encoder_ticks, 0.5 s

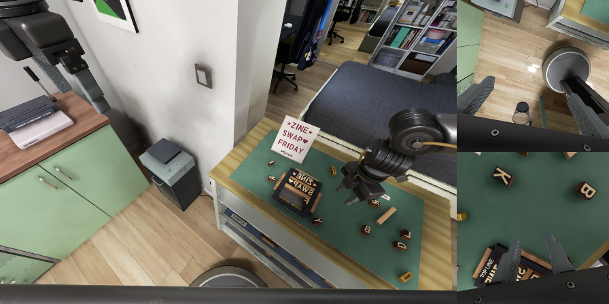R joints 98 60 -116 123 -71 -7 53, 402 -383 79, 0 1 -100, -99 -14 0, 37. L joints 156 33 -125 115 -75 50 131, 410 270 449, 0 0 -100, -52 -86 0, 110. Torso joints 686. Camera 127 1 632, 64 1 -77, 1 -100 0
3159,2726,730,3445,1239,1974,2649,37,3826,2423,628,3361,1198,2620,3540,110,686

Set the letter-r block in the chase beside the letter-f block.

3168,2871,697,3284,1257,2007,1771,37,3824,2424,628,3363,1200,2617,3542,110,687
